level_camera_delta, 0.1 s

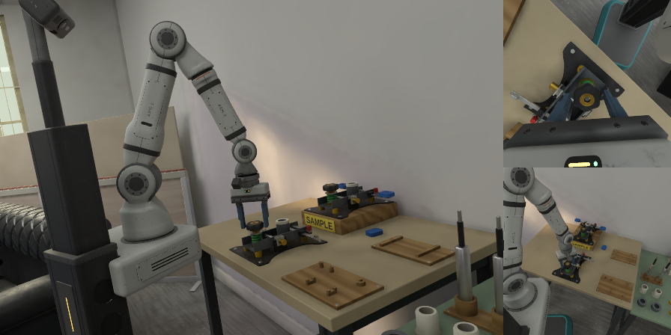R -37 325 1150, 0 100 0, -96 0 27, 62. Base. Camera 417, -2 13 99, 99 14 0

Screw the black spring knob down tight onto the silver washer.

R500500500499448500500 B500500500
